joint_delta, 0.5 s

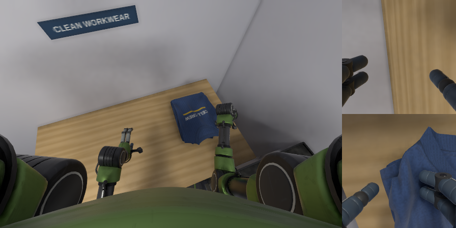R joints 9 -3 102 -36 -81 -116, 459 -348 90, 0 -1 -100, -29 96 -1, 51, tips 0 -35 146, 12 33 147, -12 33 146. L joints -5 -44 146 -2 -90 7, 320 217 222, 79 3 -61, -61 -2 -79, 79, tips 0 49 146, 12 -47 146, -12 -47 147. Torso joints 733. Base. Head 0 62. Camera 95 0 920, 47 0 -88, 0 -100 0

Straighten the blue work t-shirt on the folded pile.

R523516495508504475503t500499500i500502500m500502500 L500500500500500500501t500500500i500500500m500500500 B500500500 E500500
